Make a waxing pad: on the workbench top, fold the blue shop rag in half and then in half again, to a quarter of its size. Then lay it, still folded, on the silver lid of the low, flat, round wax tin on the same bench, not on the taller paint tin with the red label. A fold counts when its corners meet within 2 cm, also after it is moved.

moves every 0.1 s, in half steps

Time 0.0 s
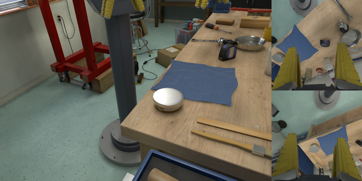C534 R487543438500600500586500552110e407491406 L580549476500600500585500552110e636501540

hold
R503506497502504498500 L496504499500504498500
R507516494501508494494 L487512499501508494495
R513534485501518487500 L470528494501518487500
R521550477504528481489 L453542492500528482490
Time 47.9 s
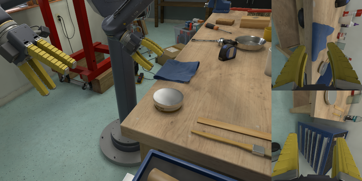C534 R446565361562576481568435466108e348528432 L517594449575560471560421490060e536506454

L526422488489454535487
L539446481490452537500e621464526
L549474472488450538497e622484534
L558494466488450538500
L565506463488452538497
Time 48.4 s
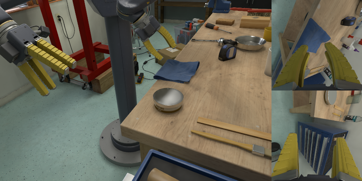C534 R446565361562576481568435466108e348528432 L529585442558581494579446528049e567499462

L569510462488452538500
L569512462488452538496
L567512462488452538500
L565510461488452540497e598566570
L565510461488452538500e586568571
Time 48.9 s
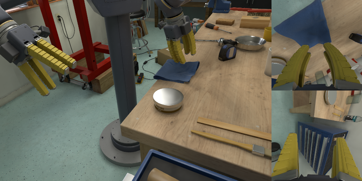C534 R446565361562576481568435466108e348528432 L546587432526596504571478566043e597513478

L565512463488452538497e573566570
L558514466488456536500e560564566
L549520471489460533500
L536536478492474520500
L527550484498488509500
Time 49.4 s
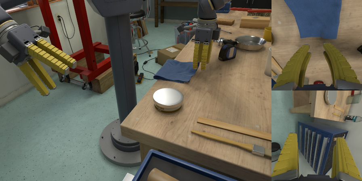C534 R446565361562576481568435466108e348528432 L560594425500600501548500588041e611529493

L516558490
L509558494
L503550497498502498500
L502536500
L497518503
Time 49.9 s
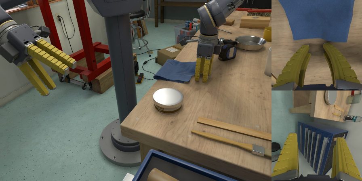C534 R446565361562576481568435466108e348528432 L562606424500600500548500588041e610536494

L491506504
L485498505
L481500508
L477500509
L477500509e493510497
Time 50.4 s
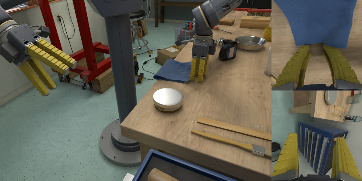C534 R446565361562576481568435466108e348528432 L557606425500600500548500588041e609537494

L477500509
L477500509
L481500506
L487500505500500500497
hold
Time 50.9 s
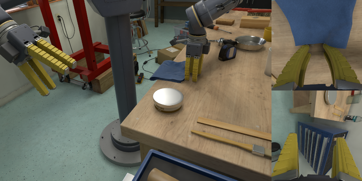C534 R446565361562576481568435466108e348528432 L552606427500600500548500588041e608539493

hold
L500500500
hold
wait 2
L507494496
L515482493
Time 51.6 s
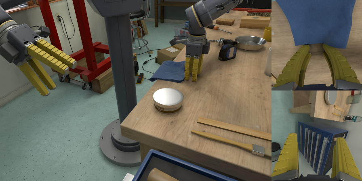C534 R446565361562576481568435466108e348528432 L553606427500600500548500588039e608538493

L514460491
L505440497502500500503
L491426506503506495500
L477430515504514489506
L464452522507528478500e472440457
